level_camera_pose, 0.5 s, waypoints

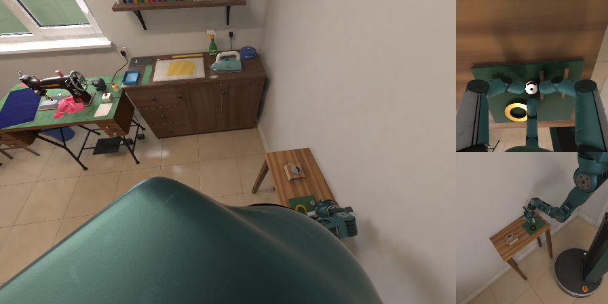R 445 827 128, -1 100 1, -44 0 -90, 28, tips 0 -22 137, 19 11 136, -19 11 137. Base. Camera 847, 0 85 52, 100 0 0
R611707282499600501456500410028t500500500i500500500m500500500 B500500500

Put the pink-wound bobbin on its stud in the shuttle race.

R611708282499600501456500410021t500505500i497498500m504498500
